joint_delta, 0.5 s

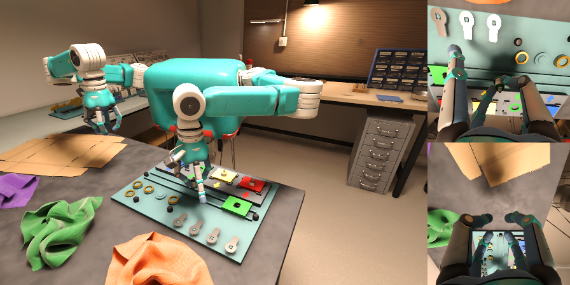R joints 98 47 -62 100 102 -102 -49, 446 -123 952, 1 -1 -100, -58 82 -1, 33, tips 0 -23 123, 23 0 123, 0 23 123, -23 0 123. L joints 88 55 -67 94 -86 93 9, 510 211 872, 1 -1 -100, 66 -75 1, 13, tips 0 13 123, 81 0 120, 0 -14 123, -79 0 120. Torso joints 305. Base. Camera 919 432 1221, -83 -33 -46, -36 93 -3

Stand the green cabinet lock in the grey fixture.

R500500500500500500500501t500500500i500500500m500500500r500500500 L485531513727515491694488t500487493i505500497m500518490r501500500
